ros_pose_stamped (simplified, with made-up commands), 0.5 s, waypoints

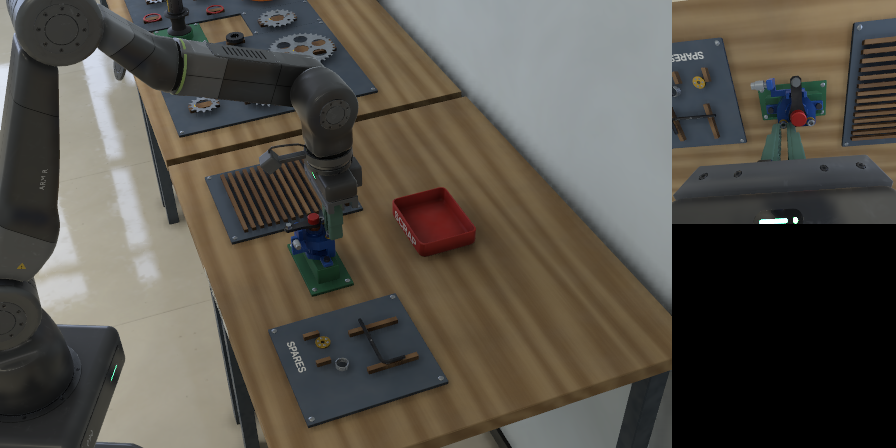R 531 181 81, 1 0 -100, -41 91 0, 8. Base. Camera 662 -853 941, -9 77 -63, 100 8 -5
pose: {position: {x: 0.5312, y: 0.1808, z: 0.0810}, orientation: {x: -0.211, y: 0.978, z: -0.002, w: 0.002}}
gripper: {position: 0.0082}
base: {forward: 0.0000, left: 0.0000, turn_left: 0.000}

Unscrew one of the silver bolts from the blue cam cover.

pose: {position: {x: 0.5308, y: 0.1743, z: 0.0815}, orientation: {x: 0.243, y: 0.970, z: -0.003, w: 0.000}}
gripper: {position: 0.0232}
base: {forward: 0.0000, left: 0.0001, turn_left: 0.000}
